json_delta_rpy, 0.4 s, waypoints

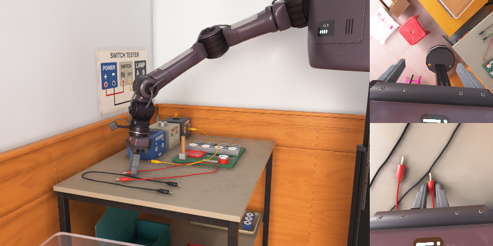R 593 -391 14, 18 1 -98, 3 -100 0, 17. L 487 202 523, 0 0 -100, 0 -100 0, 110. Base. Camera 814 724 413, -34 -92 -21, -94 34 0

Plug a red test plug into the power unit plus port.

{"right": {"position": {"x": -0.2, "y": -0.2, "z": 6.8}, "rotation": {"roll": 0.1, "pitch": 0.4, "yaw": 0.0}, "grip": 0.00}, "left": {"position": {"x": 0.4, "y": -0.1, "z": -0.3}, "rotation": {"roll": -0.1, "pitch": -0.1, "yaw": 0.0}}, "base": {"forward": 0.2, "left": -0.4, "turn_left": 0.1}}
